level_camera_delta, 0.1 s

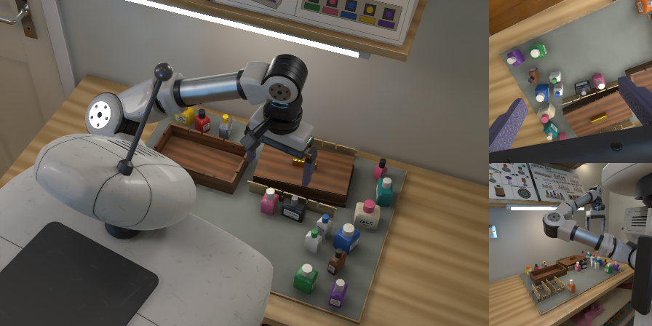R 77 982 863, 0 100 0, -86 0 51, 110. Base. Camera 1303, 1 75 66, 100 -1 0

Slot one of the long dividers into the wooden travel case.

R503507504500494500460 B500500500
